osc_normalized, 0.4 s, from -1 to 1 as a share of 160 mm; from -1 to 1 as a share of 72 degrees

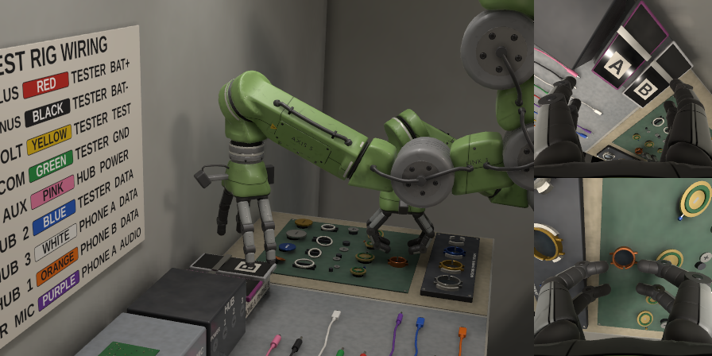R 339 -20 827, -1 0 -100, 85 53 -1, 35, tips 18 -25 130, 18 26 131, -18 26 131, -18 -25 130. L 434 358 932, 1 0 -100, 88 -48 1, 126, tips 18 74 147, 18 -74 147, -18 -74 147, -18 74 147. Base. Camera -363 1279 1412, 61 -74 -29, -77 -64 2

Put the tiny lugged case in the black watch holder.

[0.005, 0.006, -0.014, 0.000, -0.003, 0.004, 0.44, 0.000, 0.000, 0.000, 0.000, 0.000, 0.000, 0.000, 0.000, 0.000, 0.000, 0.000, 0.000, 0.000, 0.000, 0.000, 0.000, 0.000, 0.000, -1.00, 0.000, 0.000, 0.000, 0.000, 0.000, 0.000, 0.000, 0.000, 0.000, 0.000, 0.000, 0.000, 0.000, 0.000, 0.000]
